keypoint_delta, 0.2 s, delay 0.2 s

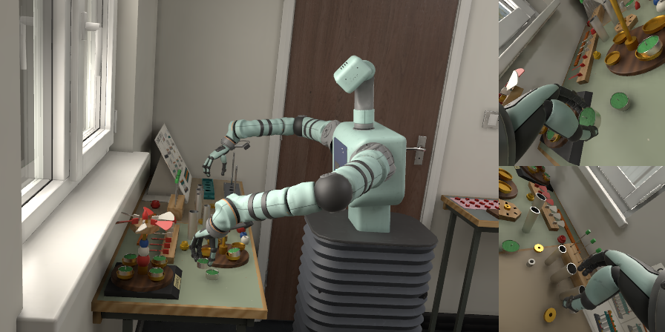R -89 526 2017, 0 100 1, -88 1 -48, 51, tips 13 8 105, 20 71 106, 6 71 105. L -74 609 1362, -1 100 0, 76 0 -65, 32, tips 13 -16 105, 20 -60 105, 5 -61 106. Base. Camera 689, 2 23 97, 100 -9 0

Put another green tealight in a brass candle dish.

R500500500504500502496500498t500500500i500500500m500500500 L509489598490500512513500492t501491499i499505499m500505499 B500500500
